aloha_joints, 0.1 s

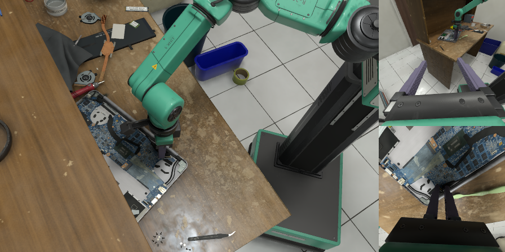R joints 66 105 -101 80 -76 58 37, 260 -543 27, 0 0 -100, -92 -39 0, 12. L joints 29 39 -9 105 112 -88 131, 457 86 254, -4 -94 -34, -100 3 6, 80. Torso joints 718. Camera 645 -463 878, -49 -3 -87, -24 97 10
[0.510, 0.676, -0.157, 1.837, 1.955, -1.532, 2.291, 1.00, 1.160, 1.840, -1.764, 1.395, -1.328, 1.018, 0.649, 0.15, 0.718]

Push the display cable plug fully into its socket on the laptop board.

[0.510, 0.676, -0.157, 1.837, 1.955, -1.532, 2.291, 1.00, 1.159, 1.842, -1.765, 1.393, -1.326, 1.018, 0.644, 0.11, 0.718]
